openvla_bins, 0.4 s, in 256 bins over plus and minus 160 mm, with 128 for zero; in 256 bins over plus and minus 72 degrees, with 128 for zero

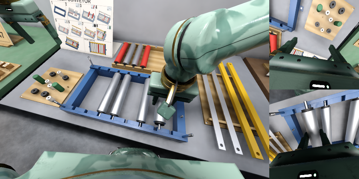R 93 46 314, 0 54 84, -97 -19 12, 37. L -375 -203 371, 0 54 84, -100 -5 3, 110. Base. Head 3 57. Camera 399, 0 -54 -84

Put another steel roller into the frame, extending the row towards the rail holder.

128 139 144 128 128 128 0 128 128 128 128 128 128 255 128 128 128 128 128
